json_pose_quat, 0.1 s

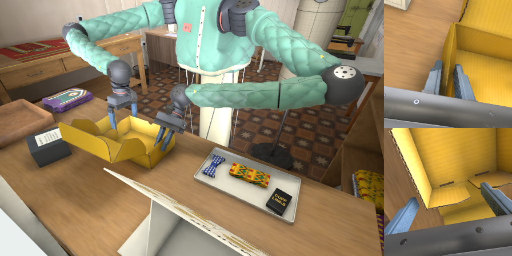R 673 53 918, 14 3 -99, 97 18 14, 107. L 677 280 903, 70 10 -70, 19 -98 5, 21. Base. Camera 1024 727 1390, -62 -52 -59, -65 76 0
{"right": {"position": [0.673, 0.053, 0.918], "rotation": [0.044, 0.637, 0.768, 0.054], "gripper": 0.107}, "left": {"position": [0.677, 0.280, 0.903], "rotation": [0.014, -0.918, -0.097, -0.385], "gripper": 0.021}, "base": [0.000, 0.000, 0.000]}

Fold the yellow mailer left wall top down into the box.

{"right": {"position": [0.675, 0.055, 0.917], "rotation": [0.044, 0.636, 0.768, 0.052]}, "left": {"position": [0.680, 0.285, 0.883], "rotation": [0.035, -0.923, -0.093, -0.371], "gripper": 0.029}}
